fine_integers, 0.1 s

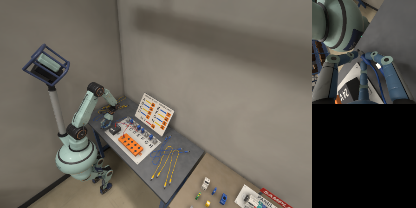R 221 60 24, -71 -6 -71, 70 6 -71, 19, tips 0 -25 146, 13 4 146, -13 7 146. Base. Camera -207 -948 1191, 60 48 -64, 67 -74 7
22082,6033,2444,-16922,-18449,7678,1887,0,-2480,14639,1255,445,14647,-1256,662,14645,0,0,0

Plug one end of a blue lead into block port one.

23028,5384,5701,-16993,-18615,7542,360,0,-2486,14636,244,417,14261,-365,556,14283,-2,0,0
